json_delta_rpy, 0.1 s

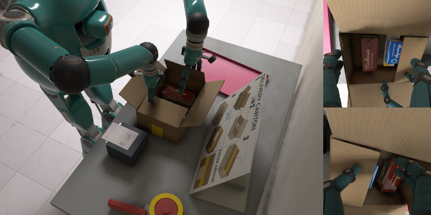R 398 -39 131, 1 17 -99, -32 93 16, 67, tips 0 -42 145, 12 42 147, -12 42 147. L 506 42 181, 0 -12 -99, -1 -99 12, 126, tips 0 76 145, 12 -75 146, -12 -75 146. Base. Camera 765 -725 993, -28 57 -77, 90 44 0

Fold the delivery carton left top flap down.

{"right": {"grip": 0.55, "thumb": {"thumb_x": 0.0, "thumb_y": -1.0, "thumb_z": -0.1}}, "left": {"position": {"x": -0.3, "y": -8.3, "z": -13.6}, "rotation": {"roll": 1.5, "pitch": 0.2, "yaw": 0.0}}}
